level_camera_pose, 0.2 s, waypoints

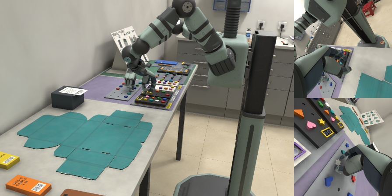R -66 543 1529, 0 100 0, -29 0 -96, 15, tips 12 20 104, 13 59 105, 6 37 62, -9 34 55. L 21 442 1234, 1 100 0, -73 0 -68, 21, tips 12 -23 105, 20 -56 105, 5 -56 106, -8 -34 55. Base. Camera 557, 1 36 93, 100 -4 0
R484636632500600500471500404015t500500500i500500500m500500500r500500500 L505610559501600500427500432021t500500500i500500500m500500500r500500500 B500500500

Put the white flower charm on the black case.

R484636632500600500471500404009t500503501i499495500
